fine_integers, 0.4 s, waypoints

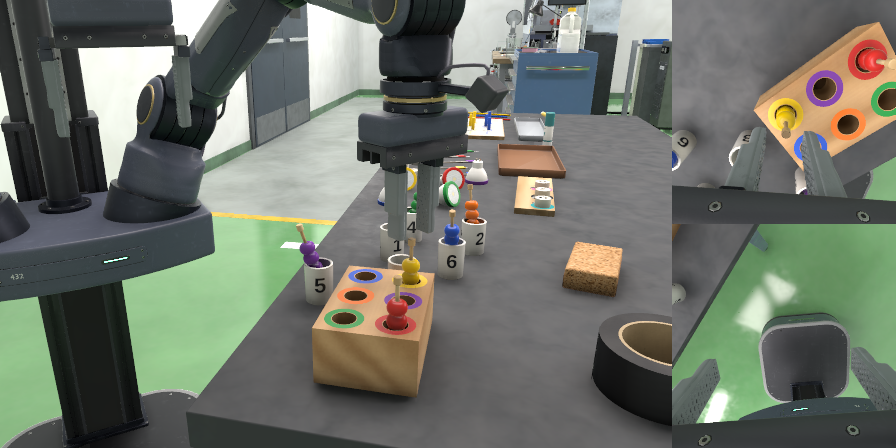R 439 79 237, 0 0 -100, 0 -100 0, 110. L 596 337 125, 1 0 -100, 14 -99 0, 30. Camera 1066 16 324, -85 42 -33, 44 90 -1
43871,7853,23692,31395,2,-35,11000,59565,33680,12546,-31310,-2217,-95,2959

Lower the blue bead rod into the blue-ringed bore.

43847,7850,23658,31407,1,-18,11000,55420,40157,15280,-30004,-3031,1381,2959
